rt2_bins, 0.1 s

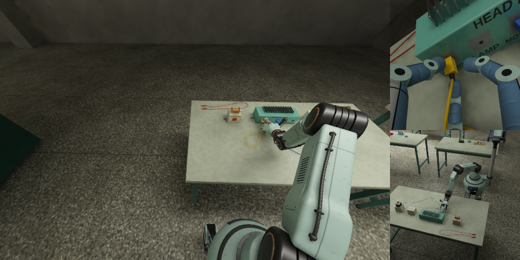R 666 -275 51, 92 -2 -39, -35 -48 -81, 28, tips 0 -22 147, 18 11 147, -20 12 147. Base. Camera 46 211 735, 62 1 -78, 1 -100 0

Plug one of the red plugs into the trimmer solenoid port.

0 123 126 133 128 128 128 196 128 128 128 128 128 128 129 128 128 128 128 128
